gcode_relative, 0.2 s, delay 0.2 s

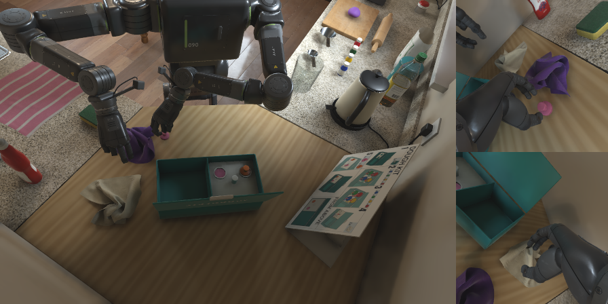R 407 -305 183, 0 0 -100, 98 18 0, 40, tips 15 20 124, 24 74 125, 6 75 125, -10 40 66, -21 39 60. L 251 -178 63, 0 0 -100, -61 79 0, 37, tips 15 -21 125, 24 -73 125, 7 -73 125, -10 -41 66, -21 -39 60. Base. Camera 926 -199 988, -49 22 -85, 22 97 12

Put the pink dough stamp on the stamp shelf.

T1 G91 G1 X0.0 Y0.0 Z0.0 A0.0 B0.0 C0.0 S40.2
T2 G91 G1 X-0.2 Y-0.9 Z-8.4 A0.0 B0.0 C-0.5 S36.7
